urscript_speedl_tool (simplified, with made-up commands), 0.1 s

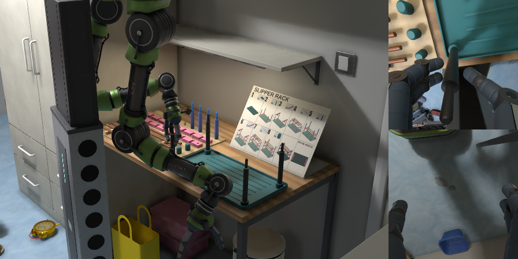R 18 1028 1407, 0 100 0, 89 0 45, 126, tips 0 -75 146, 12 74 147, -12 74 147. L -89 871 1939, -3 100 4, 45 5 -89, 27, tips 0 23 146, 12 -21 146, -12 -22 146. Base. Camera 1007, 0 39 92, 100 0 0

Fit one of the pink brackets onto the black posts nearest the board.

right: speedl(in_tool([0.000, 0.000, 0.000, 0.00, 0.00, 0.00]), a=5)
right: rq_move(0)
right: set_thumb([0.000, 0.000, 0.000])
right: set_index([0.000, 0.000, 0.000])
right: set_middle([0.000, 0.000, 0.000])
left: speedl(in_tool([-0.001, -0.005, -0.110, 0.00, 0.00, 0.00]), a=5)
left: rq_move(187)
left: set_thumb([0.000, 0.020, 0.000])
left: set_index([0.000, -0.020, 0.000])
left: set_middle([0.000, -0.020, 0.000])
set_base([0.000, 0.000, 0.00])
